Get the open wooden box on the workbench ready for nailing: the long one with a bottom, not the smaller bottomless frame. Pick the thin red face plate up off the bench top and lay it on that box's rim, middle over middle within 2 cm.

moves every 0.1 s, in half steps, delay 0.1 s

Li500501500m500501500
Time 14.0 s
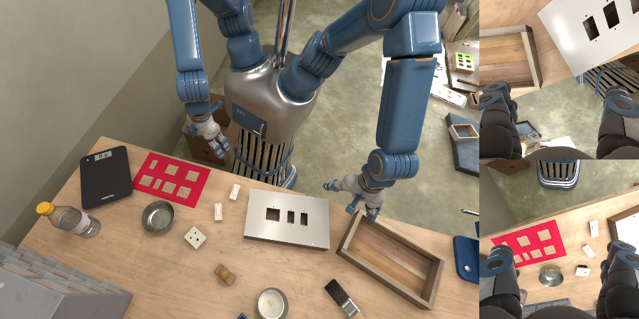C560 R470653360500600500579500439115t500428616i515570617m485570617e463559426 L578664313500600500421500561114t500572616i515429617m485429617e573556369

Lt500501499i500504501m500504501
Lt500499499i500518505m500518505
Lt500498500i500518505m500518505
Lt500494501i500508504m500508504
Lt500491502i500516503m500516503
Lt500490502i500517502m500517502
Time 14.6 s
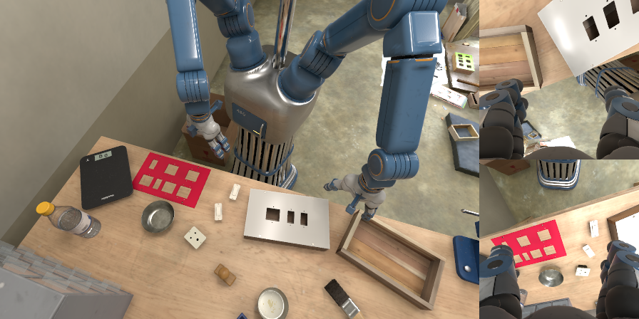C560 R470653360500600500579500439115t500428616i515570617m485570617e463559426 L578664313500600500421500561103t500569616i515443622m485443622e573556369

Lt500490501i500519501m500519501
Lt500491500i500518500m500518500
Lt500491499i500516499m500516499
Lt500491498i500515498m500515498
Li500515498m500515498
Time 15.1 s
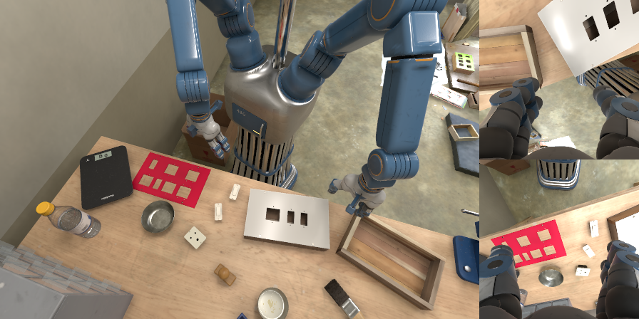C560 R470653360500600500579500439115t500428616i515570617m485570617e463559426 L578664313500600500421500561065t500555617i515467624m485467624e573556369

Lt500496499i500514497m500514497
Li500513497m500513497
R488498512 L486498502496506499500i500513496m500513496
R468498529 L466498505488516500500i500513495m500513495
R447498549 L445496509482526499500i500513495m500513495
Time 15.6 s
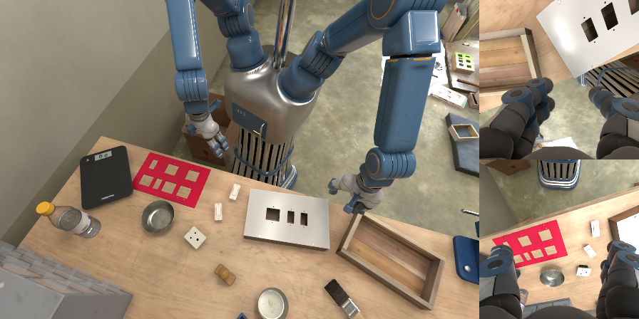C560 R468653361500600500579500439115t500428616i515570617m485570617e463559427 L576664313500600498423502563042t500550616i515485620m485485620e573556370

R431496561 L427494511475534496500i500512494m500512494
R420496569 L415494513471540496500i500512494m500512494
R416496574 L411496512469544497500i500512493m500512493
R415496576 L409496512467544497500i500511493m500511493
R415496576 L407496512467544497500i500511492m500511492
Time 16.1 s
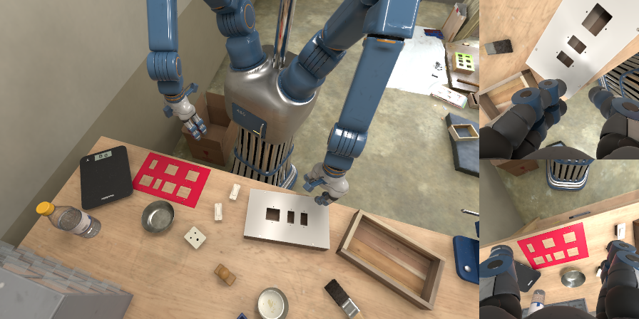C560 R448652379500600500579500439115t500428616i515570617m485570617e455555441 L555663316498596473450523583026t500550616i515501612m485501612e569550377

R415496576 L407496512469544497500i500510491m500510491
R413496576 L407496512469544497500
R413498576 L407496512469544497500
R415496576 L407494512467544497500
R417496576 L408494510467544497500i500501499m500501499
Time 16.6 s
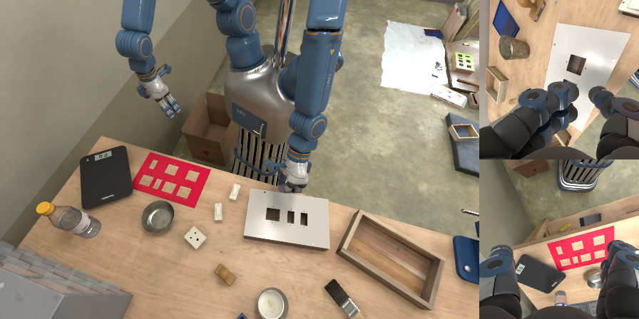C560 R426651397500600500579500439115t500428616i515570617m485570617e449552457 L532662319486586451483547587015t500550616i515512604m485512604e542549385

R415496576 L408494510467544497500
R415496576 L408496510469544497500
R414496574 L408496510469546499500
R422496571 L413496511469544499500
R431496563 L419498511471540498500e432546531
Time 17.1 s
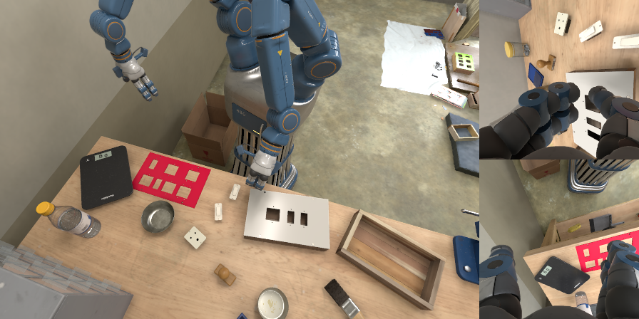C560 R400650420500600500579500439115t500428616i515570617m485570617e445553467 L505661322462568437521572566015t500550616i515512603m485512603e514558396

R445498549 L431498509475534498500
R459498537 L446498506480526499500
R477498520 L466498505488518500500
R493498507
hold
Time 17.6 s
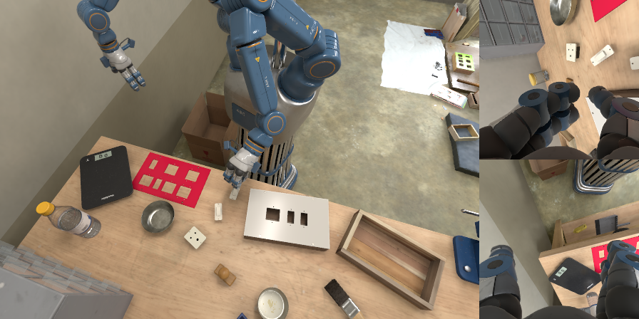C560 R389650430500600500579500439115t500428616i515570617m485570617e442556470 L490660324448557437537582544014t500550616i515512603m485512603e502567401

L502500500
R500500500
L498500500498500500500
L490500498496502501500
L476502491494504501500e495506497
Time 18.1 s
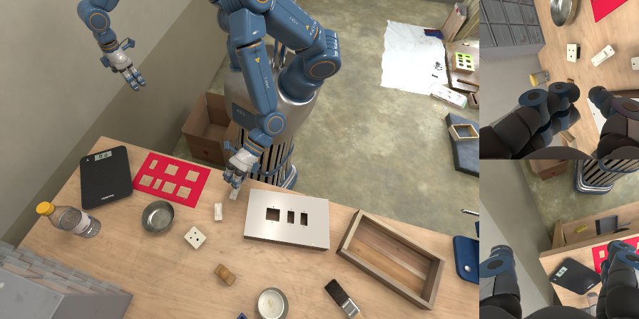C560 R389650430500600500579500439115t500428616i515570617m485570617e442556470 L489660324447557437537582543014t500550616i515512603m485512603e501567401

L461502486490504502500e496508488
L447504484484506500500e492512487
L432508482480506501500e489520483
L421510484478506503500e489524479
L413512487479504505500e488526476
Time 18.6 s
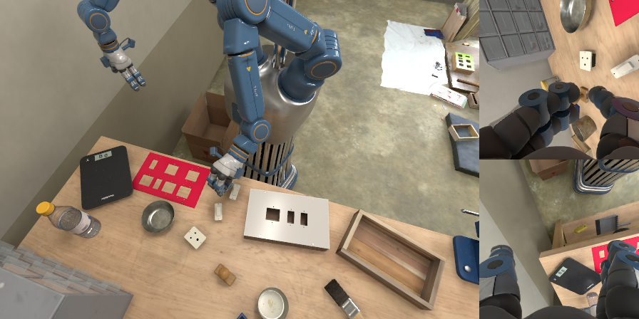C560 R389650430500600500579500439115t500428616i515570617m485570617e442556470 L475662319444547432537588530014t500550616i515512603m485512603e499571398

L409514490479500507500e488530474
L408518494481494507500e489532471
L411522502484490504500e489534469
L416524507490486504500e491534469
L425528512496480503500e493534469
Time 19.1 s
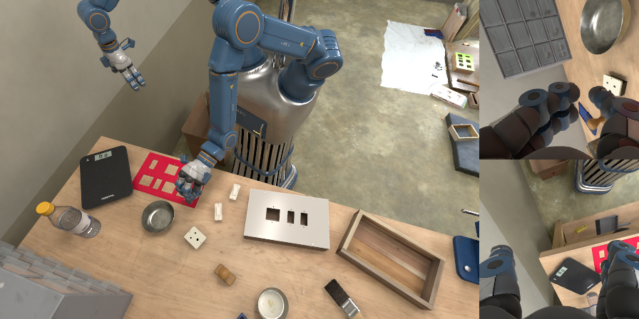C560 R389650430500600500579500439115t500428616i515570617m485570617e442556470 L450667318445532423532593516014t500550616i515512603m485512603e496579391

L434532518504476501500e495536468
L443534523512474500500e497534468
L452536528520474497500e499532470
L458534533527476494500e502528471
L463534538531478493500e502528473
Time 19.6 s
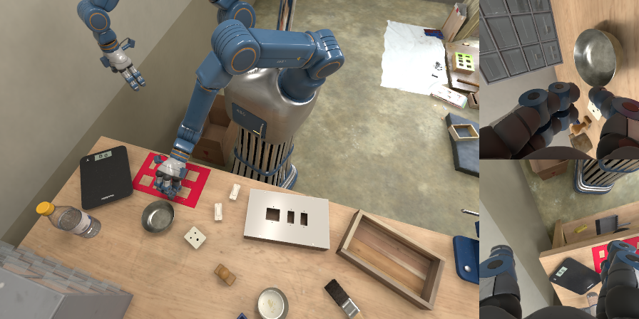C560 R389650430500600500579500439115t500428616i515570617m485570617e442556470 L434677324464541416527591532014t500550616i515512603m485512603e495589383

L468530539534482495500e502528475
L472526539534486495500e505524477
L473520537532488497500e505520481
L477514534530492497500e504516485
L482510529524496498500e504512487
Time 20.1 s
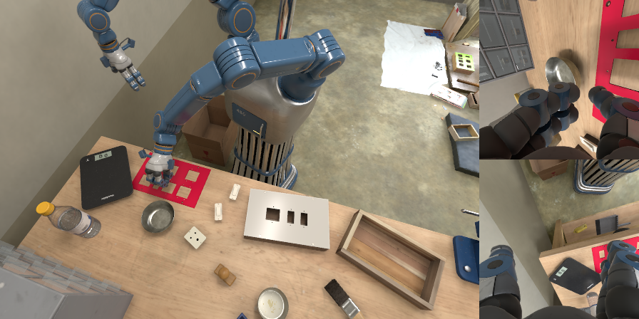C560 R389650430500600500579500439115t500428616i515570617m485570617e442555470 L425684334478566428524575562014t500550616i515512603m485512603e495596376

L487504520518498501500
L494502511510498500500
L499500504
hold
hold
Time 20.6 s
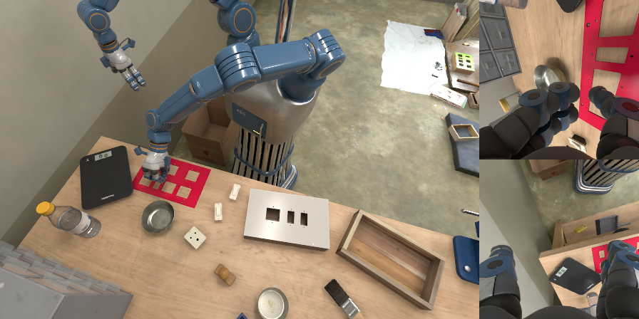C560 R389650430500600500579500439115t500428616i515570617m485570617e442555470 L423685337480574436523567571014t500550616i515512603m485512603e496598374

hold
L500532498
L500562498
L502560498
L500538498
L502522502
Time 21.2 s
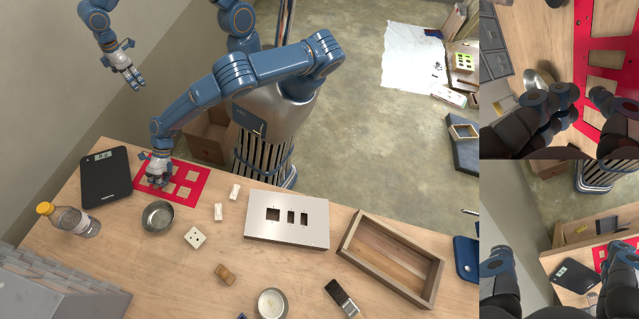C560 R389650430500600500579500439115t500428616i515570617m485570617e442555470 L423694337480574436523567571014t500550616i515512603m485512603e494605375

L503514506
L507506519
L511504535t500502500
L515502546t500506501
L516502554t500509501
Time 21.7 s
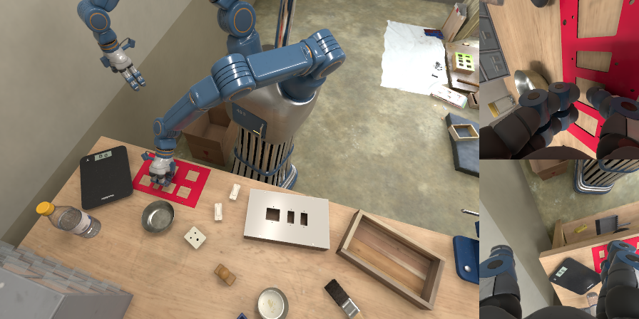C560 R389650430500600500579500439115t500428616i515570617m485570617e442555470 L424698341480574436523567570011t500547616i515512603m485512603e493606376

L518502552t500511500
L515502546t500513499
L508498527500500500500t500514498
L504490512498500500500t500514498
L503482508490500504500
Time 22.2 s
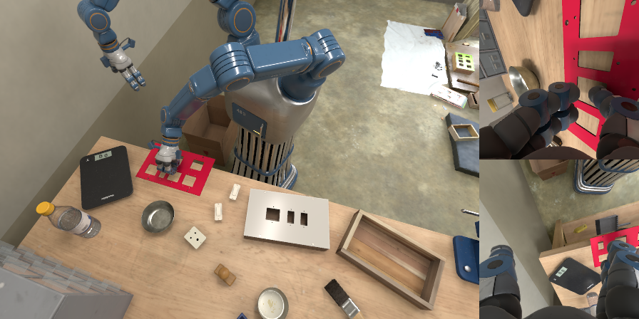C560 R389650430500600500579500439115t500428616i515570617m485570617e442555470 L427697351479574436522568570016t500551616i515512603m485512603e492601379

L504474516484500504500t500505498
L513474543479500507500t500494499
L523480573473500508500t500490501
L530488592469500509500t500491501
L532494600467498511500t500494501
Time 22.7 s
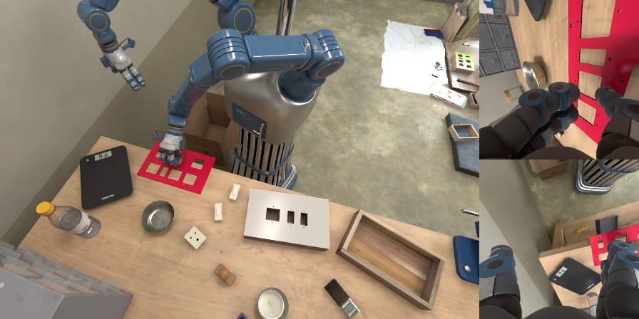C560 R389650430500600500579500439115t500428616i515570617m485570617e442555470 L430691360476562425519579559021t500556615i515512603m485512603e489597388

L532502602467498511500
L531510596469500509500
L525524571475500506500
L514536540484500504500
L504544512492500503500
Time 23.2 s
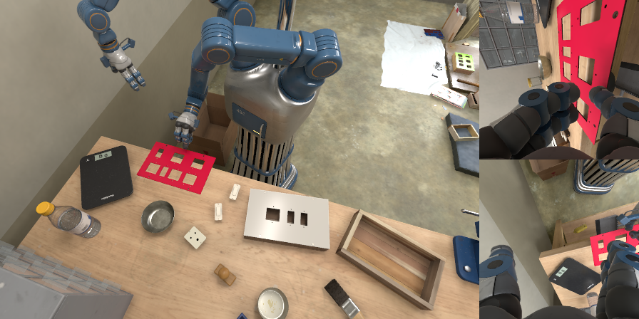C560 R389650430500600500579500439115t500428616i515570617m485570617e442555470 L438692384471538412512593536015t500550616i515512603m485512603e481605411

L499544494
L495532481
L491516471
L491506469
L492504473
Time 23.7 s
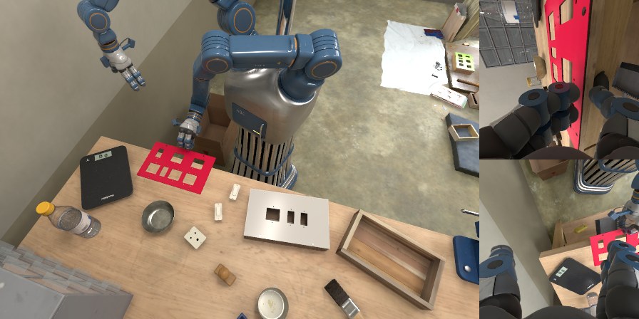C560 R389650430500600500579500439115t500428616i515570617m485570617e442555470 L438703384471532410510595531015t500550616i515512603m485512603e479615413

L493502481
L496502488
hold
hold
hold
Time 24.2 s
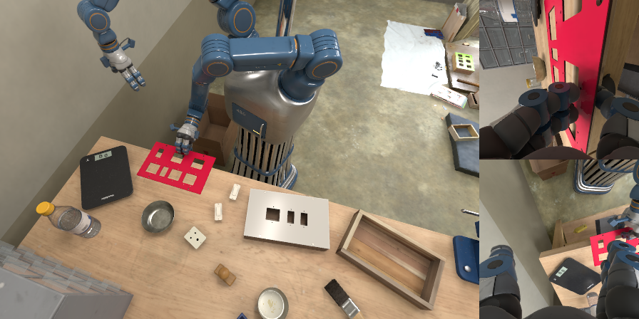C560 R389650430500600500579500439115t500428616i515570617m485570617e442555470 L436703379471533410510595531015t500550616i515512603m485512603e479615411

L503500506
L504498512
L504498510
hold
hold
hold
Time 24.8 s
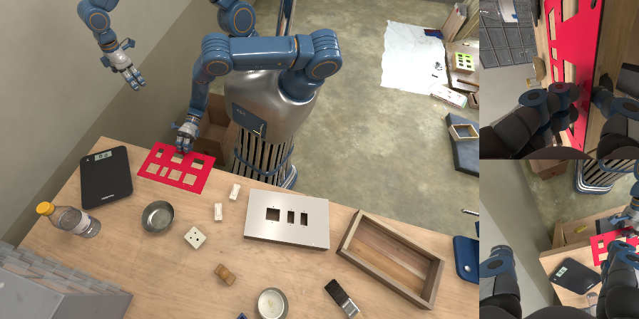C560 R389650430500600500579500439115t500428616i515570617m485570617e442555470 L437703380471533410510595531015t500550616i515512603m485512603e479615411

Lt500483500
Lt500490504
Lt500488503
Lt500486501
Lt500483498
Lt500482496
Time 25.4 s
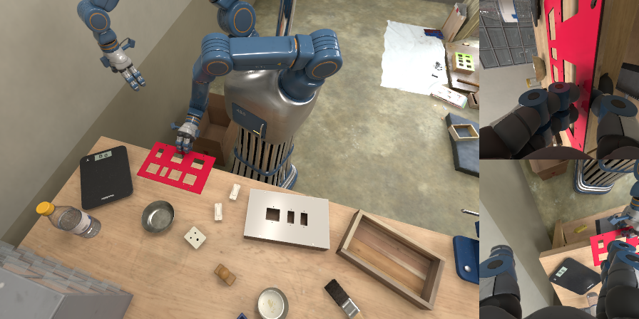C560 R389650430500600500579500439115t500428616i515570617m485570617e442555470 L437703380471533410510595531002t500537619i515512603m485512603e479615411

Lt500482495
Lt500481494i500501500m500501500
Lt500481493i500502499m500502499
Li500504497m500504497
Li500506495m500506495
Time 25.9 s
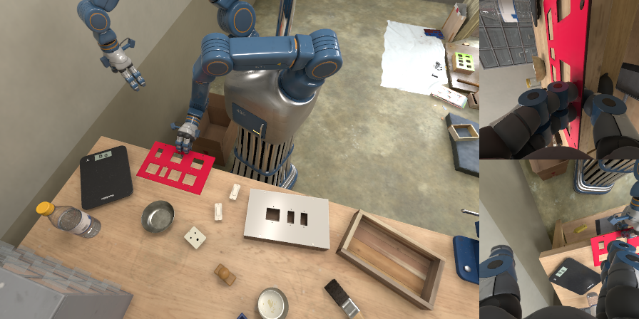C560 R389650430500600500579500439115t500428616i515570617m485570617e442555470 L437703380471533410510594531000t500528619i515511605m485511605e479615411

Li500507494m500507493
L500496502i500507492m500508492
L500486500
L501470496
L504450485
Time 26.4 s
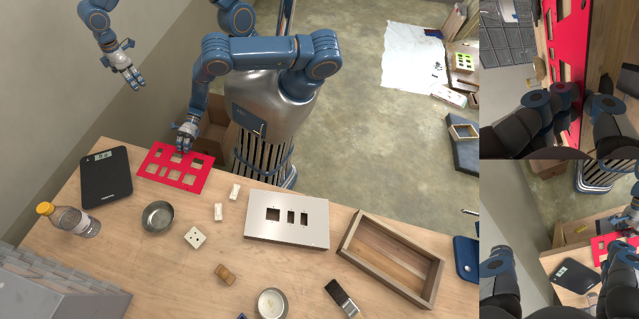C560 R389650430500600500579500439115t500428616i515570617m485570617e442555470 L436702380471533410510594531000t500528619i515513604m485513604e479614411

L508436470
L518432447
L529434427498502500500
L542442417498504500500
L554454415500506500500
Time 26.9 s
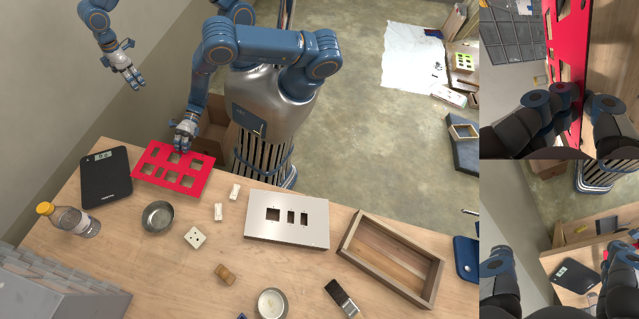C560 R389650430500600500579500439115t500428616i515570617m485570617e442555470 L440686369470533410510595531000t500528619i515513604m485513604e484598403

L564464417e540450441
L573470420498504500500e540460441
L577476423498506500500
L582480429498506500500
L587486434498504500500
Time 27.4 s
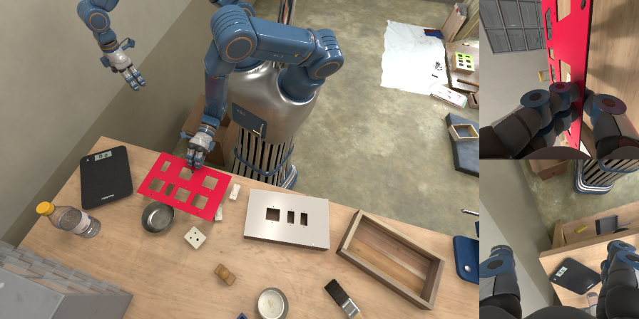C560 R389650430500600500579500439115t500428616i515570617m485570617e442555470 L458677347465532412512595530000t500528619i515513604m485513604e494584388

L589488436498504500500
L592488439500504500500
L594490443500504500500
L599492448498504500500
L600494452498506500500
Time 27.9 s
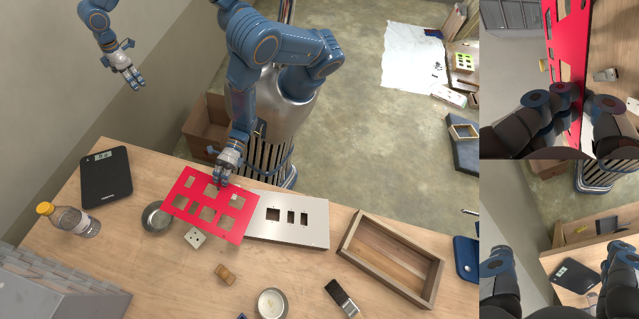C560 R389650430500600500579500439115t500428616i515570617m485570617e442555470 L480674331462532413513595530000t500528619i515513604m485513604e506579374

L600496456498506500500
L603496460500504500500
L606498463500504500500
L606498467498506500500
L607498471498506500500
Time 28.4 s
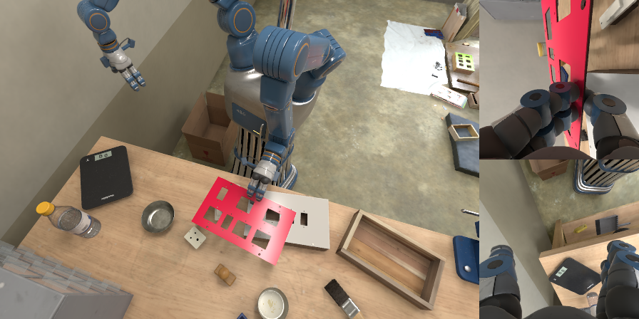C560 R389650430500600500579500439115t500428616i515570617m485570617e442555470 L511673318458532415514595529000t500528619i515513604m485513604e521579360

L607500473500506500500
L608500479500506500500
L611500483498506500500
L611502487
L610502491500504500500e562530470
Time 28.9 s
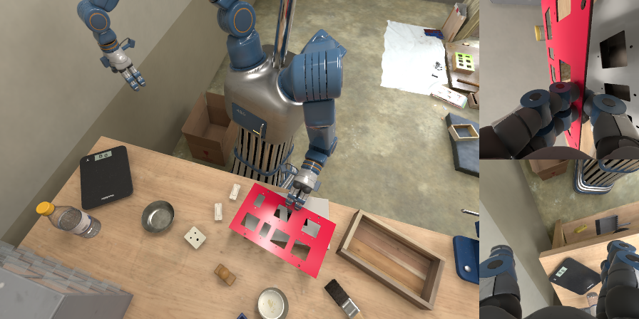C560 R389650430500600500579500439115t500428616i515570617m485570617e442555470 L541673311453531418516595527000t500529619i515513604m485513604e539584349

L609502497500506502500e562532472
L609502501498506502500e581526475
L610504507498506500500e611512487
L611502513e628500501
L602502519500504500500e613500509
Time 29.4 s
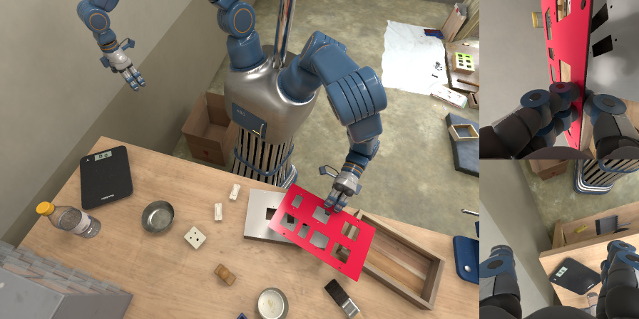C560 R389650430500600500579500439115t500428616i515570617m485570617e442556470 L570674311449531420517595526000t500528619i515513604m485513604e561590342

L588502519500506500500e597500515
L566502518e571504513
L547500515e546504511
L524500509e523502507
Le509500503
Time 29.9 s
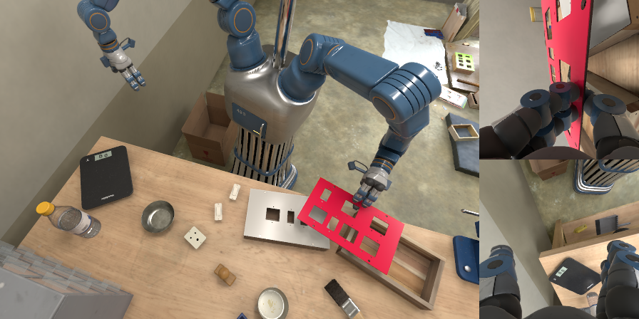C560 R389650430500600500579500439115t500428616i515570617m485570617e442556470 L592675315446531422518595526000t500528619i515513604m485513604e585591345

L500498500
hold
L504500497
L519500493
L541502488500502500500
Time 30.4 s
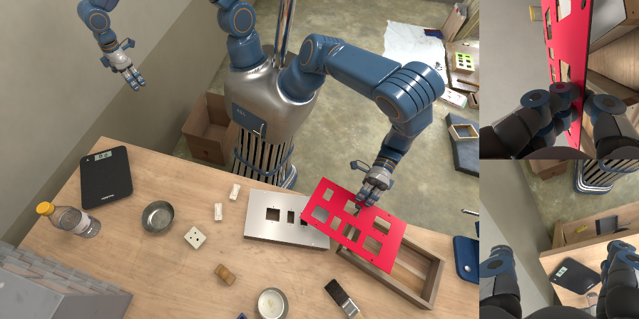C560 R389650430500600500579500439115t500428616i515570617m485570617e442556470 L593675315446531422518595526000t500528619i515513604m485513604e586591346

L560504481
L571504475500500500500
L577506474
L577510474500500498500
L575514474
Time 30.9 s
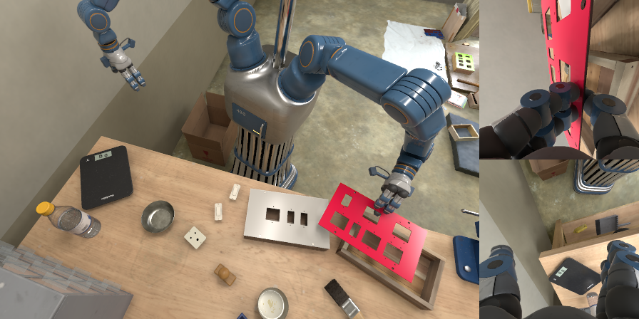C560 R389650430500600500579500439115t500428616i515570617m485570617e442556470 L609676310446532422518595526000t500528619i515513604m485513604e594596346

L573518475502498500500e533546503
L569528475502498500500
L563536478
L544540485500498498500
L523538492
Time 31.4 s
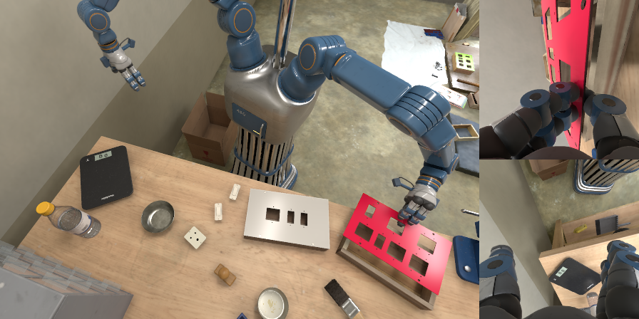C560 R389650430500600500579500439115t500428616i515570617m485570617e442556470 L628683303446533423519594527000t500528619i515513604m485513604e604610348

L507534495
L500526498
L500518500
L500508500
hold
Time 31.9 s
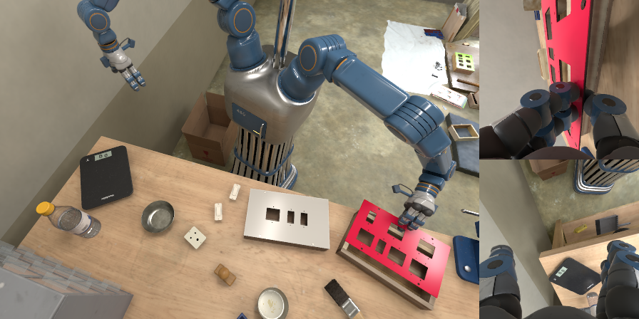C560 R389650430500600500579500439115t500428616i515570617m485570617e442556470 L632691301447533422520594527000t500529619i515513604m485513604e607618349

hold
hold
L500500500t500505499i500492508m500492508
Lt500510497i500493504m500493504
Lm500493505
Lt500508496i500493504m500493505
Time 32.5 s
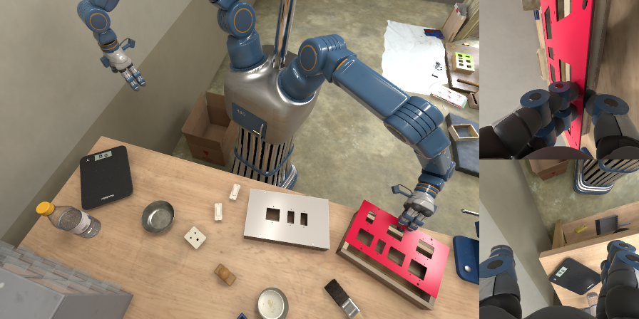C560 R389650430500600500579500439115t500428616i515570617m485570617e442556470 L631691301447533422520594527000t500532619i515510607m485511607e607618349

Lt500506498i500492504m500493504
Lt500499500i500492504m500492504
Lt500496501i500492503m500492504
Lt500494500i500492502m500492503
Li500492502m500492503
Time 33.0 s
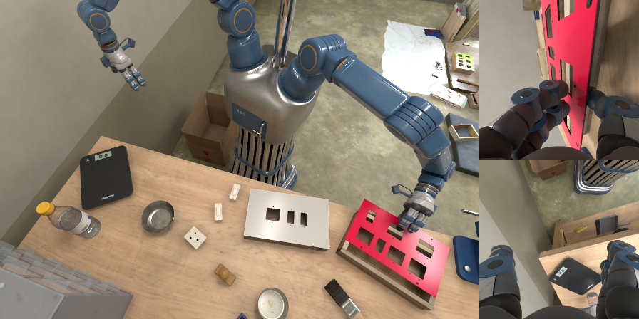C560 R389650430500600500579500439115t500428616i515570617m485570617e442556470 L631691301447533422520594527014t500538616i515501611m485502612e607618349

Li500492502m500492503
Li500492502m500492502
Lt500499500i500491502m500492502
L500500502i500490502m500492501
L503504504504500499500i500489503m500492501
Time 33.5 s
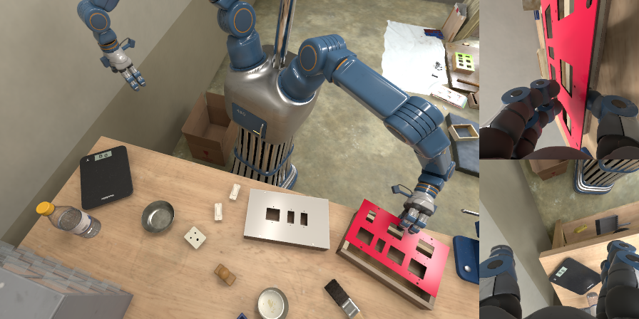C560 R389650430500600500579500439115t500428616i515570617m485570617e442556470 L631691301447533422520594527020t500534616i515491613m485492615e607618349

L507510507508500497500t500498500i500488503m500492500
L513508516509500495500t500499500i500489503m500491501
L516500524509500495500m500489502
L515486530509500493500m500490502
L511476531511500492500
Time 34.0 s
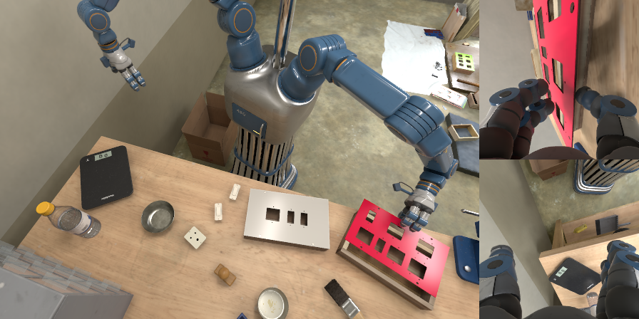C560 R389650430500600500579500439115t500428616i515570617m485570617e442556470 L634693305448540425522592533031t500533616i515477617m485481616e607617349

L505474517
L494480501
L488488486
L484496478
L482500474
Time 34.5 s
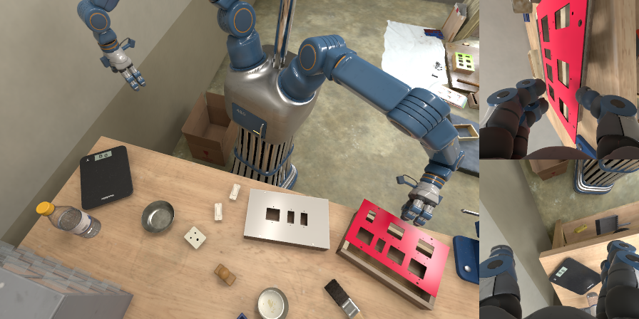C560 R389650430500600500579500439115t500428616i515570617m485570617e442556470 L634688307449545427526589537035t500533616i515475617m485474617e604610348

L482498474t500501500
L484498474
L484500476e482502491
L487500484
L493500491
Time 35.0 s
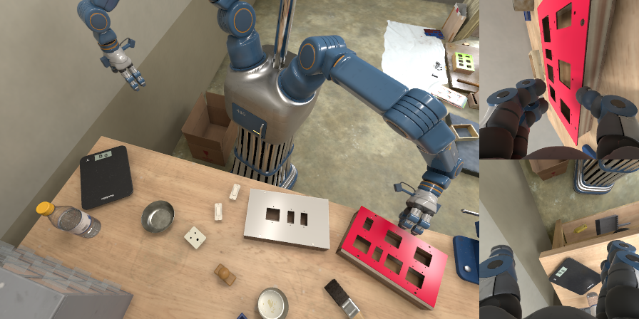C560 R389650430500600500579500439115t500428616i515570617m485570617e442556470 L629687300449545427526589537036t500533616i515475617m485474617e601610346

Lt500500501
hold
Lt500499500
hold
L502498502i500494500m500495500
L508492513t500505500i500489500m500489500
L518482526t500511500i500484500m500484500
